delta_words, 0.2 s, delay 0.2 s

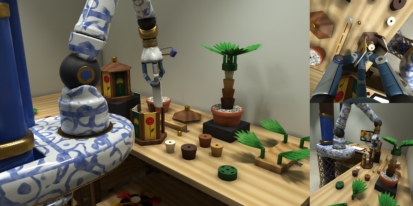R -2 265 1153, 11 99 -3, -75 6 -66, 0, tips 0 -10 146, 5 4 146, -6 4 146. Base. Camera 1247, -1 29 96, 100 2 0

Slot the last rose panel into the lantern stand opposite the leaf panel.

R right 3 down 9 near 5 tipaway 2 tipleft 2 open 8t500516491i481488486m518488487 B500500500
